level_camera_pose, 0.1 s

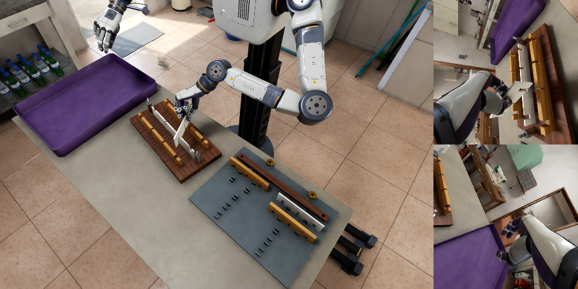R -442 619 944, -41 88 -24, -12 -31 -94, 37, tips 15 21 124, 24 72 125, 6 73 125, -10 40 66, -21 39 60. L -122 736 673, -15 88 -45, 95 0 -32, 0, tips 15 -38 124, 23 -54 125, 7 -54 125, -10 -42 56, -22 -41 52. Base. Camera 905, -1 80 60, 100 1 0
R390655486459588476488469406037t500500500i500500500m500500500r500500500l500500500 L470684418485588455595500468000t500500500i500500500m500500500r500500500l500500500 B500500500

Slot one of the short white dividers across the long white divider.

Rm500499500l501500499 L463685425477588459588500452000t502488496i499506498m499506497l501501501
